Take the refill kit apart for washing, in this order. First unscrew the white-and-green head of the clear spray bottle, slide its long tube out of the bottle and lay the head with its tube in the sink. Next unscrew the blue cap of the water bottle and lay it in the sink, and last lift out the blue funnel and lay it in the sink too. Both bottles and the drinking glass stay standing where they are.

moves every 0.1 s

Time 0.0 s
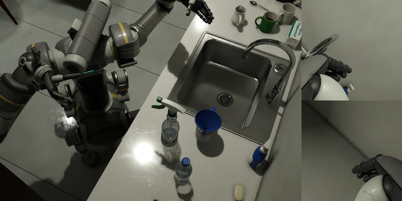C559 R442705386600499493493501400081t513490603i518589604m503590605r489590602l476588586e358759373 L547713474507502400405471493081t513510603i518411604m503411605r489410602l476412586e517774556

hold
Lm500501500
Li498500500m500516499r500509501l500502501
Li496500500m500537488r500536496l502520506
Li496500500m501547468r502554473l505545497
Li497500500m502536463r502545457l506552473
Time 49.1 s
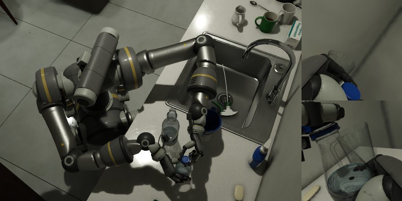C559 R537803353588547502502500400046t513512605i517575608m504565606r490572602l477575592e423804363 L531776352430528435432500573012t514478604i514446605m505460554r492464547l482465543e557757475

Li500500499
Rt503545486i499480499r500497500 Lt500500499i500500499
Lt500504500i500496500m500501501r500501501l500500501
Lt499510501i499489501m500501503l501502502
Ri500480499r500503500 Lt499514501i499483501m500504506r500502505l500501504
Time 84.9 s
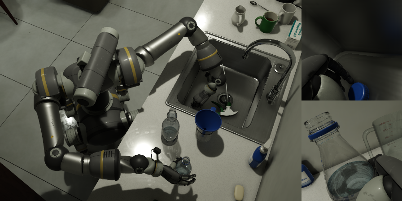C559 R537803355573547549556500417079t513493603i517580606m503590605r490590602l476588586e413781357 L564868468500600500585500552029t513489604i513433605m506463562r492466555l482467550e544775520

hold
hold
Ri500499501 Li500499500
hold
Ri500498501
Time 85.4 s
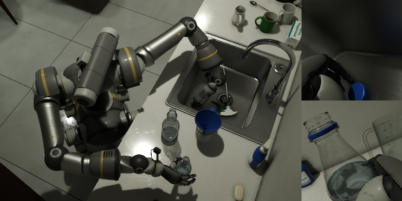C559 R537803355573547549556500417079t513493603i517581606m503590605r490590602l476588586e413781357 L564868468500600500586500552029t513489604i513432605m506463562r492466555l482467550e544775520

hold
Ri500499500
hold
Rt501500500i500501499
hold
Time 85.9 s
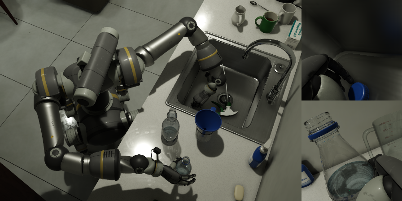C559 R537803355573547549556500417079t513493603i517580606m503590605r490590602l476588586e413781357 L564868468500600500585500552029t513489604i513432605m506463562r492466555l482467550e544775520

hold
hold
Ri499500500
hold
Ri499499501
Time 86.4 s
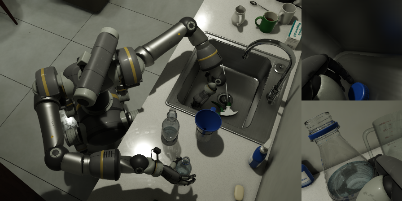C559 R537803355573547549556500417080t514493603i517581606m503590605r490590602l476588586e413781357 L564868468500600500585500552029t513489604i513432605m506463562r492466555l482467550e544775520

Ri500498501
Rt499500500
Li500500501
Ri501499500
hold
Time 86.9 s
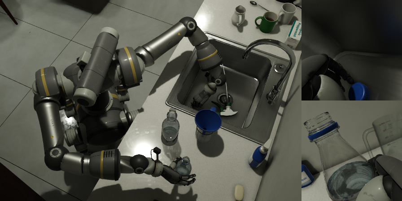C559 R537803355573547549556500417079t513493603i517580606m503590605r490590602l476588586e413781357 L564868468500600500586500552029t513489604i513433606m506463562r492466555l482467550e544775520

hold
hold
Ri500501500 Li500500499
hold
hold
hold
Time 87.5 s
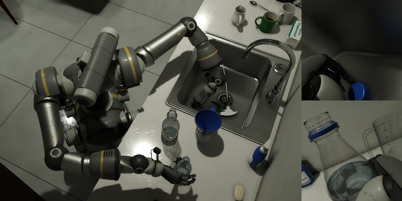C559 R537803355573547549556500417080t513493603i518581606m503590605r490590602l476588586e413781357 L564868468500600500585500552029t513489604i513432605m506463562r492466555l482467550e544775520

Rt501500500
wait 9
Rt499500500
hold
hold
Ri499500500
hold
hold
hold
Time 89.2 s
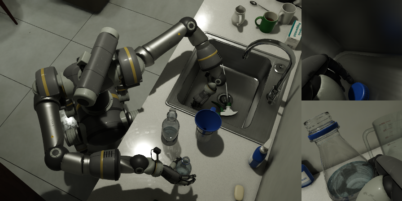C559 R537803355573547549556500417080t513493603i517582606m503590605r490590602l476588586e413781357 L564868468500600500585500552029t513489604i513432605m506463562r492466555l482467550e544775520

Ri501500500
hold
Rt501501500
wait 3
R494496495 L500491500t500497500i500502500
R486491491 L500479500t500496500i500504500
R479486487t500498500 L499464500t501490499i501509499m500500499r500500499l500500499
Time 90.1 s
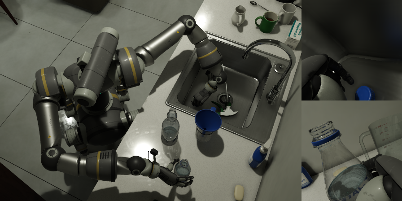C559 R533801353573547549556500417079t514494603i518582606m503590605r490590602l476588586e410780356 L564862468500600500586500552025t513486604i513435605m506463562r492466555l482467550e542774522

R477484485t499496500i500503499 L500453500t500499500i500501500m499500500r500500501l500500501
R477483485i500506499 L503448498502500499500
R478482485i500506498 L506450495505499497500m500500501r500500501l500500501
R478481485t500499500i500504499 L513465490512496493500
R478482485e481495498 L520482485518493490500
